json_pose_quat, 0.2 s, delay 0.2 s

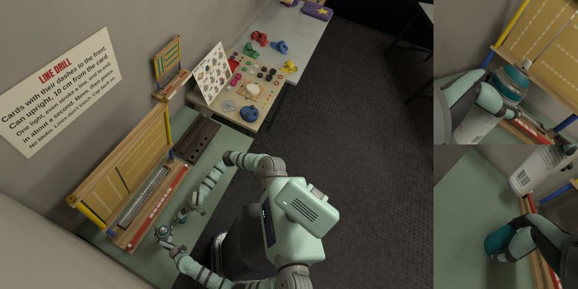R 450 -147 31, 2 -3 -100, 87 49 1, 50, tips 13 9 105, 18 71 106, 3 72 106. L 537 -53 190, 8 -99 -10, -100 -8 0, 53, tips 12 -6 105, 18 -82 106, 4 -62 106. Base. Camera 409 261 1481, -11 -54 -84, -99 4 10
{"right": {"position": [0.450, -0.147, 0.031], "rotation": [0.016, 0.505, 0.863, -0.005], "gripper": 0.050, "thumb": [0.013, 0.009, 0.105], "index": [0.018, 0.071, 0.106], "middle": [0.003, 0.072, 0.106]}, "left": {"position": [0.537, -0.053, 0.190], "rotation": [0.455, 0.544, -0.505, 0.491], "gripper": 0.053, "thumb": [0.012, -0.006, 0.105], "index": [0.018, -0.082, 0.106], "middle": [0.004, -0.062, 0.106]}, "base": [0.000, 0.000, 0.000]}

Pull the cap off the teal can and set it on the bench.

{"right": {"position": [0.449, -0.147, 0.030], "gripper": 0.054, "thumb": [0.013, 0.007, 0.105], "index": [0.019, 0.074, 0.106], "middle": [0.003, 0.075, 0.106]}, "left": {"position": [0.537, -0.054, 0.190], "rotation": [0.454, 0.545, -0.506, 0.491], "gripper": 0.039, "thumb": [0.016, -0.030, 0.104], "index": [0.017, -0.070, 0.108], "middle": [0.004, -0.052, 0.104]}}
